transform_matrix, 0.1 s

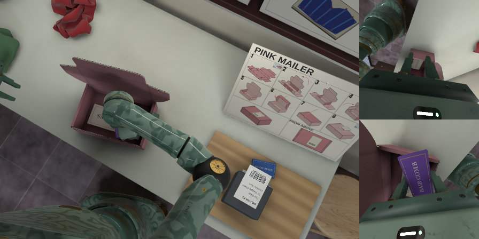R 415 -100 118, 0 0 -100, -94 -34 0, 56. L 445 254 210, -4 -33 -94, 99 -10 0, 31. Base. Camera 214 -305 1135, 24 5 -97, 17 -99 -1
right matrix: 0.343 -0.939 -0.001 0.415 -0.939 -0.343 0.001 -0.100 -0.001 0.001 -1.000 0.118; gripper: 0.056
left matrix: 0.098 0.994 -0.038 0.445 0.937 -0.105 -0.334 0.254 -0.336 -0.003 -0.942 0.210; gripper: 0.031
base: 0.000 0.000 0.000

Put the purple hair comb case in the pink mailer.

right matrix: 0.183 -0.983 0.007 0.430 -0.983 -0.183 0.002 -0.056 0.000 -0.007 -1.000 0.120; gripper: 0.046
left matrix: 0.098 0.994 -0.038 0.445 0.936 -0.105 -0.335 0.254 -0.337 -0.003 -0.941 0.210
